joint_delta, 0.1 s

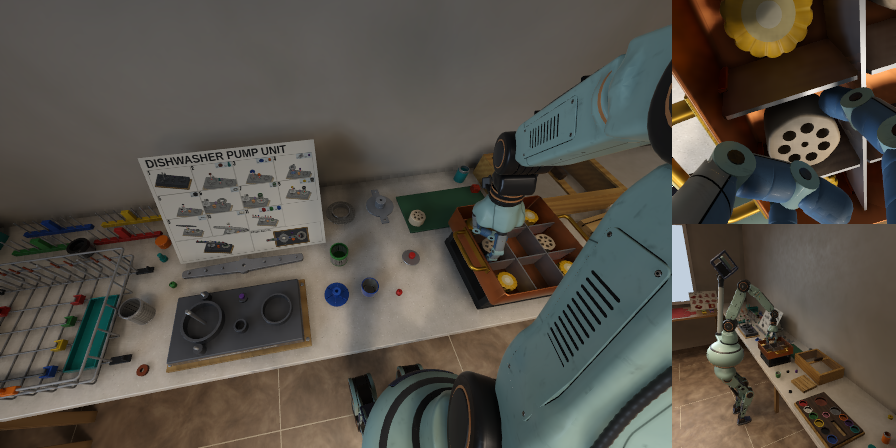R joints 27 10 123 -11 45 115, 294 -212 141, -15 -14 -98, -69 -70 21, 47, tips 0 28 102, 30 16 151, -29 15 151. Torso joints 275. Base. Head -10 55. Camera 44 197 674, 57 -10 -82, -17 -98 0

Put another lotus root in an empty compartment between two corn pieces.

R500505503499491502497t500500500i497500500m502500500 E501500
